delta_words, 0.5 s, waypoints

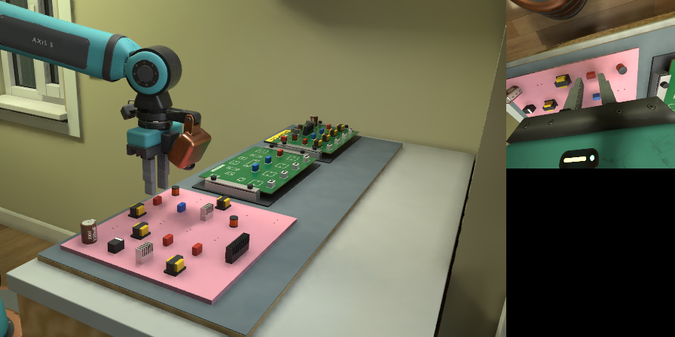R -171 348 859, 0 100 0, 46 0 89, 28. Camera 409, 2 33 94, 100 -5 0

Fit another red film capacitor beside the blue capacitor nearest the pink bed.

R left 1 down 24 away 1 tipaway 0
